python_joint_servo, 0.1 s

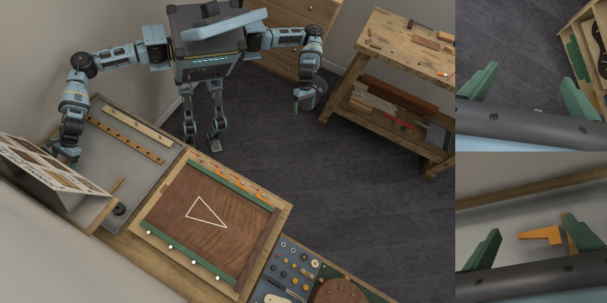R joints 116 88 -100 81 56 -47 -127, 508 -756 92, 52 -50 -69, -69 -72 0, 90. L joints 122 91 -89 126 76 -78 47, 438 447 137, 42 7 -90, 17 -98 0, 90. Torso joints 417. Base. Camera 1164 -261 1267, -44 19 -88, 25 96 9
right.servo_j([2.029, 1.533, -1.748, 1.406, 0.975, -0.817, -2.208])
right.gripper.move(0.090)
left.servo_j([2.124, 1.588, -1.557, 2.204, 1.327, -1.359, 0.813])
left.gripper.move(0.090)
torso.move(0.417)
base.move(0.000, 0.000, 0.000)

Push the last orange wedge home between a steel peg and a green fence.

right.servo_j([2.017, 1.528, -1.753, 1.397, 0.973, -0.801, -2.199])
